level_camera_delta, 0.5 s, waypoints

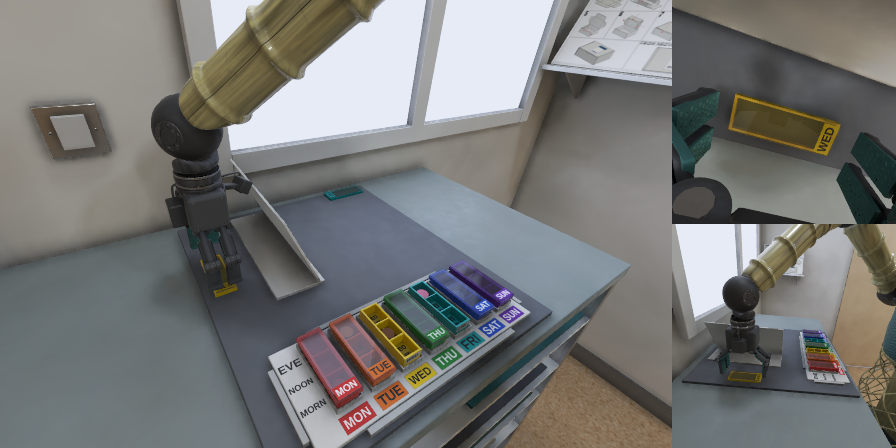R -192 359 430, -1 100 0, 54 0 -84, 112. Base. Camera 398, 2 53 85, 100 -4 0

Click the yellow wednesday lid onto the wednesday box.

R501522501500499500500 B500500500
